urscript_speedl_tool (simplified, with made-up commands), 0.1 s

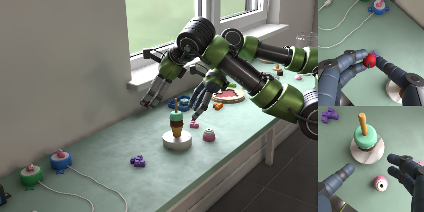R 92 457 1070, -51 86 5, 2 -5 100, 54, tips 0 -36 145, 12 34 147, -12 35 147. L -48 365 938, -57 82 0, 0 0 100, 10, tips 0 14 144, 12 -13 146, -12 -13 146. Camera 573, -2 38 93, 100 5 0

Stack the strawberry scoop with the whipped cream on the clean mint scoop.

right: speedl(in_tool([-0.160, 0.044, 0.037, 0.09, -0.18, 0.06]), a=5)
right: rq_move(146)
right: set_thumb([0.000, 0.000, 0.000])
right: set_index([0.000, 0.000, 0.000])
right: set_middle([0.000, 0.000, 0.000])
left: speedl(in_tool([0.000, 0.000, 0.000, 0.00, 0.00, 0.00]), a=5)
left: rq_move(255)
left: set_thumb([0.000, 0.000, 0.000])
left: set_index([0.000, 0.000, 0.000])
left: set_middle([0.000, 0.000, 0.000])
